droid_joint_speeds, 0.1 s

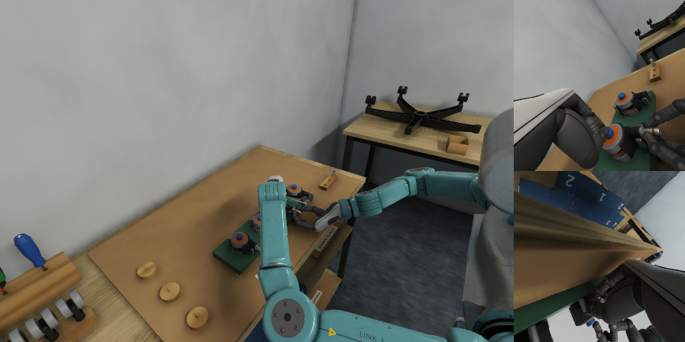R joints 76 39 -72 120 6 -44 -53, 652 -53 49, 100 6 0, -5 88 -46, 3, tips 17 37 125, 21 54 125, 4 55 123. L joints 98 20 -64 78 74 -50 3, 710 -22 95, 15 -32 -93, -61 71 -35, 0, tips 21 -44 80, 17 -48 125, 6 -44 75. Torso joints 73. Base. Camera 325 536 630, 55 -65 -53, -78 -62 -4

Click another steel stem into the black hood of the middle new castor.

[-0.14, 0.10, 0.03, 0.41, -0.15, -0.28, 0.07, 0.87, -0.005, -0.035, 0.000, 0.000, 0.048, -0.001, 0.000, 0.045, 0.004, 0.22, -0.22, 0.02, -0.12, -0.05, -0.16, 0.17, 1.00, 0.000, 0.000, 0.000, 0.001, 0.011, -0.002, 0.000, 0.000, 0.000, 0.001, 0.000, 0.000, 0.00]
